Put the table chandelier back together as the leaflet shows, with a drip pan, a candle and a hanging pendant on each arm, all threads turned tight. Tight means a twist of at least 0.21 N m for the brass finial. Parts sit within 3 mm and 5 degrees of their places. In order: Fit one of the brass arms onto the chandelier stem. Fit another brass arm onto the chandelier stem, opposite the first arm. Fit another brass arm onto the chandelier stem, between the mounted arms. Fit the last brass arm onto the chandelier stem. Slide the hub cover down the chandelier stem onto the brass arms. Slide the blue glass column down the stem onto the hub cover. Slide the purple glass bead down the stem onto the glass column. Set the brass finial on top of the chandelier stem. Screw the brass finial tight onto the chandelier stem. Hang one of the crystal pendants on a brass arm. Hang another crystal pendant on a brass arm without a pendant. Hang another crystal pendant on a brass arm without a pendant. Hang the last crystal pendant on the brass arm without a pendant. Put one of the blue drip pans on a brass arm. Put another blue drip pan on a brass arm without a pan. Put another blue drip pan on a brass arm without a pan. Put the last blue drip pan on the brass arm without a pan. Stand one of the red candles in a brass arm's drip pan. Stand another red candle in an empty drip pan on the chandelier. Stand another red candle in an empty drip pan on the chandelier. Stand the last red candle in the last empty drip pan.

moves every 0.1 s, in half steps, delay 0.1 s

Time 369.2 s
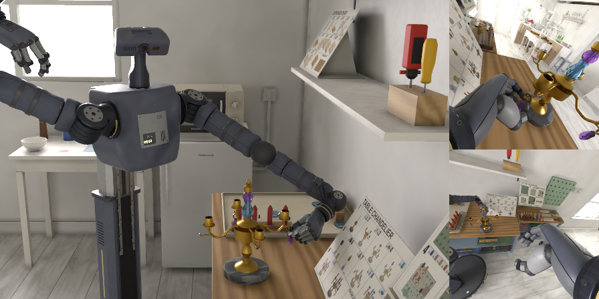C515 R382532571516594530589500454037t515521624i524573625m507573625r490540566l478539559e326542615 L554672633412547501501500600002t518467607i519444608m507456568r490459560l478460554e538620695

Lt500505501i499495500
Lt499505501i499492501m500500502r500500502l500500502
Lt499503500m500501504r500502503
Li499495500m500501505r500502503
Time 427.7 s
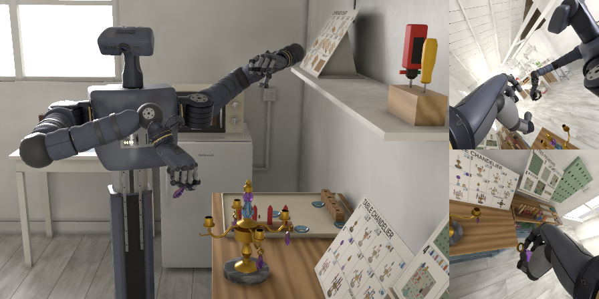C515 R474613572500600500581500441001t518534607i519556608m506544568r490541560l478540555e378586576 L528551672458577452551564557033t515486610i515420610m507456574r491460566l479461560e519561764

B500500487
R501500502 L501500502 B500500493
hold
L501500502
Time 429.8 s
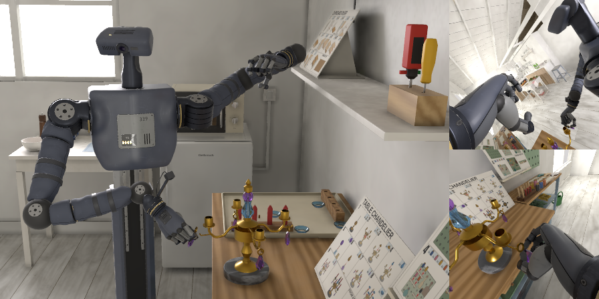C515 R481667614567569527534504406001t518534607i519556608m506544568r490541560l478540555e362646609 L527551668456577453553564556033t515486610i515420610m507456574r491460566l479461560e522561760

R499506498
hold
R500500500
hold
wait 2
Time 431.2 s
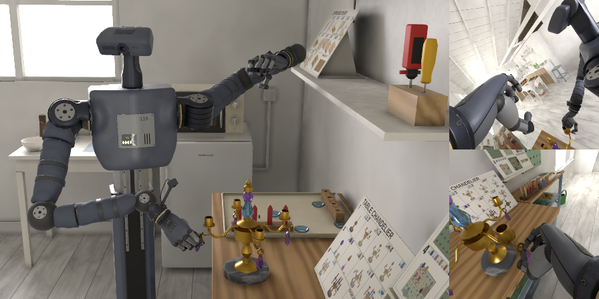C515 R486670615571565529536503407001t518534607i519556608m506544568r490541560l478540555e364648612 L527551668456577453553564556033t515486610i515420610m507456574r491460566l479461560e522561760

R504502503505496484500
R505502502505496484500
R505504502506498485500
R505504502505498484500
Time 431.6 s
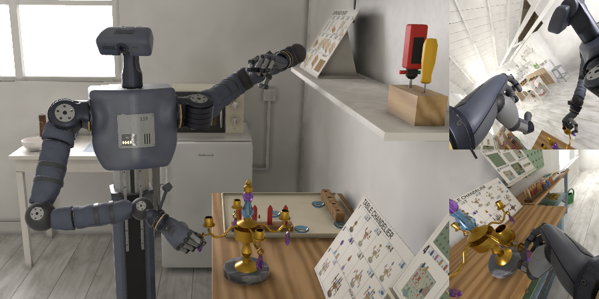C515 R487671616577554533538502408001t518534607i519556608m506544568r490541560l478540555e361650615 L527551668456577453553564556033t515486610i515420610m507456574r491460566l479461560e522561760

R505504502505496484500
R505504502505496484500e494506510
R505504502506498485500
R505502502505498488500
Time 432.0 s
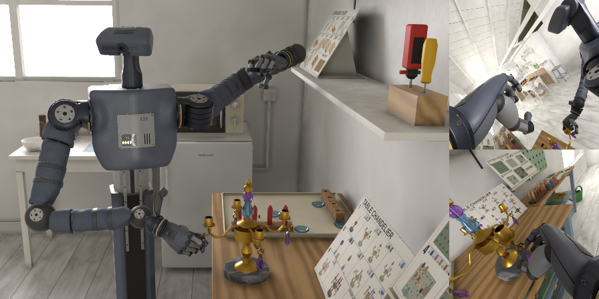C515 R489671616582543537541501409001t518534607i519556608m506544568r490541560l478540555e359652618 L527551668456577453553564556033t515486610i515420610m507456574r491460566l479461560e522561760

R503500501502498492500
hold
hold
hold
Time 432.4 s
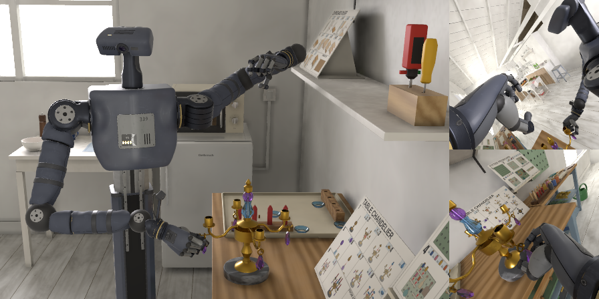C515 R489671616584539538542500409001t518534607i519556608m506544568r490541560l478540555e359653621 L527551668456577453553564556033t515486610i515420610m507456574r491460566l479461560e522561760

hold
R500502500
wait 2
Rt500501500i500499500
Rt500499500i500501500
Rt500497500i500502500
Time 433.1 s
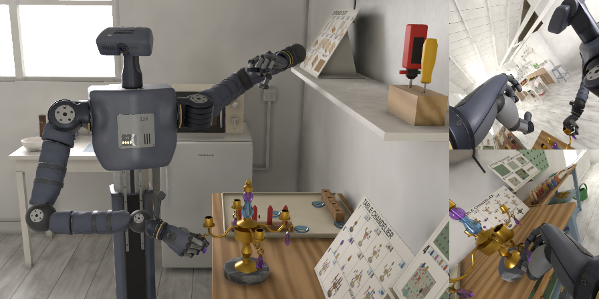C515 R489671616584539538542500409001t518534607i519556608m506544568r490541560l478540555e359653621 L527551668456577453553564556033t515486610i515420610m507456574r491460566l479461560e522561760

Rt500496500i500504500
Rt500495501i499505500
Rt500495501i499509500m500500502r500500502l500500502
Rt500497500m500499504
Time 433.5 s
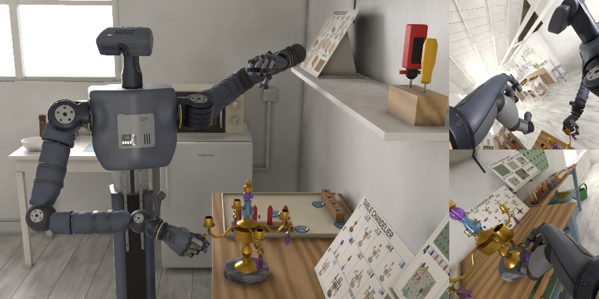C515 R489671616584539538542500409009t517529607i518561608m506544568r490541560l478540555e359653621 L527551668456577453553564556033t515486610i515420610m507456574r491460566l479461560e522561760

Rt500499499m500499505r500501503
Rm500500504r500500502l500500502
Rm500500503r500500502
hold
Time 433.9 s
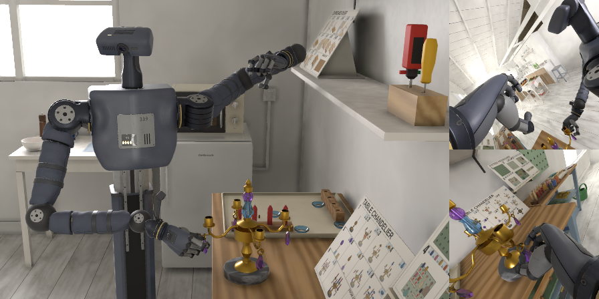C515 R489671616584539538542500409013t518527607i518567608m506543573r490542563l478540557e359653621 L527551668456577453553564556033t515486610i515420610m507456574r491460566l479461560e522561760

Rr500500502
Rl501499501
Rr500499501
R496498497r500499501
R482492492
R469480485l500500501
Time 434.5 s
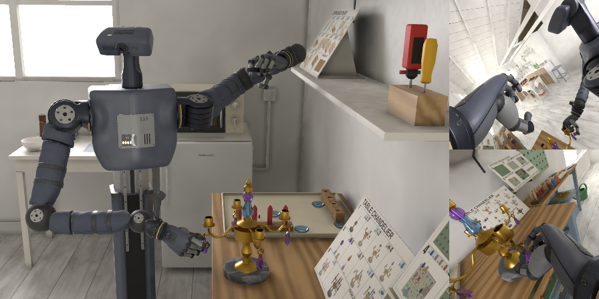C515 R489671616584539538542500409013t518527607i518567608m506543574r490540566l479539559e357653620 L527551668456577453553564556033t515486610i515420610m507456574r491460566l479461560e522561760

R473450488
R482418492
R480396493497498504500e487450436
R470388491495496507500e483430420
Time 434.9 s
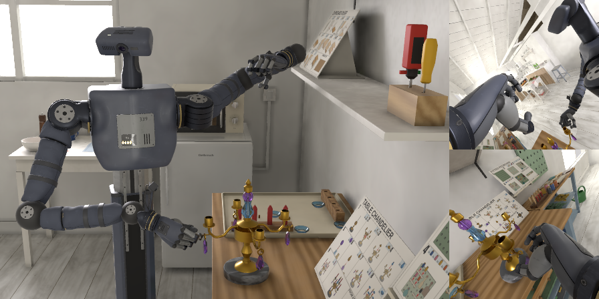C515 R484661614584539538541500409013t518527607i518567608m506543574r490540566l478539560e353649615 L527551668456577453553564556033t515486610i515420610m507456574r491460566l479461560e522561760

R454390487494492510500
R436396480491488512500
R422404475487486514500
R412414473484486516500
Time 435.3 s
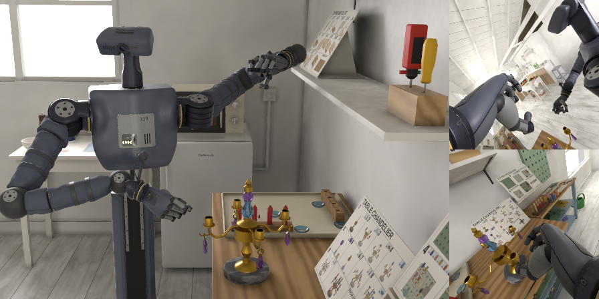C515 R474637611579547540546498411013t518527607i518567608m506543574r490540566l478539560e346631598 L527551668456577453553564556033t515486610i515420610m507456574r491460566l479461560e522561760

R408418474484486516500e410362474
R409418475484484516500e409358496
R408418478481484515500e407368522
R407418481481484515500
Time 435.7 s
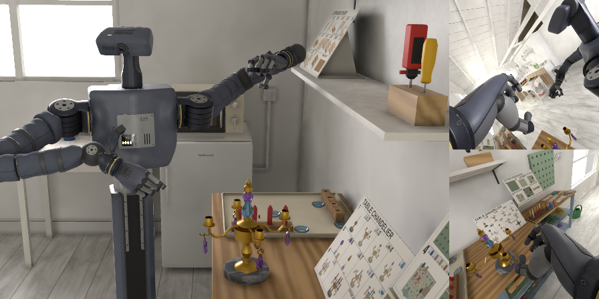C515 R453619605568561541555494417013t518527607i518567608m506543574r490540566l478539560e328602593 L527551668456577453553564556033t515486610i515420610m507456574r491460566l479461560e522561760

R406418483483484514500
R405418486482484512500
R406418488479484512500
R407418492479484512500
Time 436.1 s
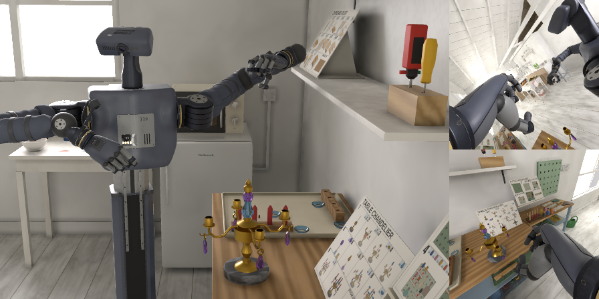C515 R429600602555575537566488426013t518527607i518567608m506543574r490540566l478539560e305580610 L527551668456577453553564556033t515486610i515420610m507456574r491460566l479461560e522561760

R406418495480484509500
R405416498480484509500
R405416502478484510500
R404418505477484508500
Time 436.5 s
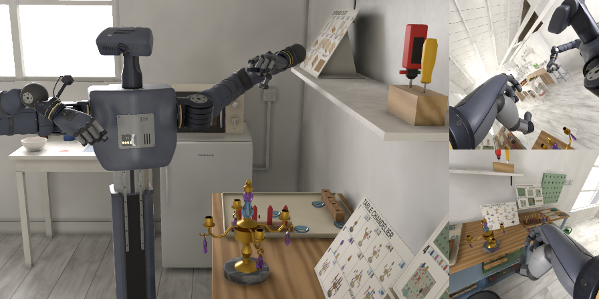C515 R411585601546583531574483435013t518527607i518567608m506543574r490540566l478539560e298578622 L527551668456577453553564556033t515486610i515420610m507456574r491460566l479461560e522561760

R405418507479484507500
R405418509479486507500
R404418512478486505500
R404420517477484504500
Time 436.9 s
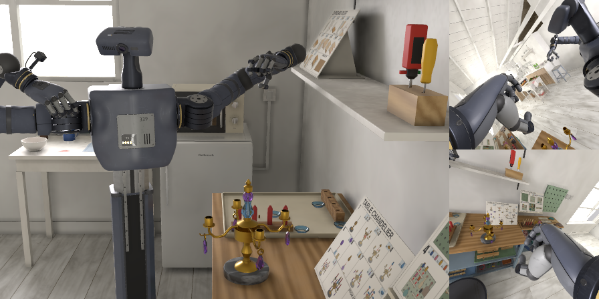C515 R390567603538590520582477447013t518527607i518567608m506543574r490540566l478539560e293578632 L527551668456577453553564556033t515486610i515420610m507456574r491460566l479461560e522561760

R403420519477484504500
R404420521477486504500
R405420523477486504500
R406422525479486503500
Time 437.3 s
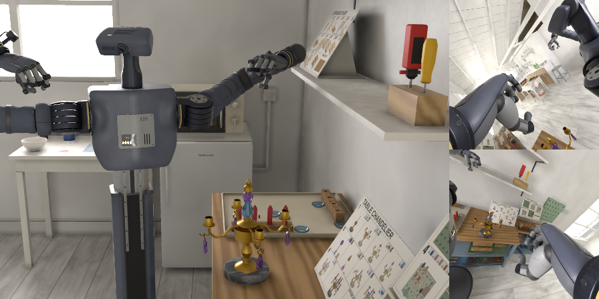C515 R369550607534594507587471461013t518527607i518567608m506543574r490540566l478539560e292578635 L527551668456577453553564556033t515486610i515420610m507456574r491460566l479461560e522561760

R412428523480486502500
R422436520482488501500e513474474
R442452516487492501500
R462468510491494500500
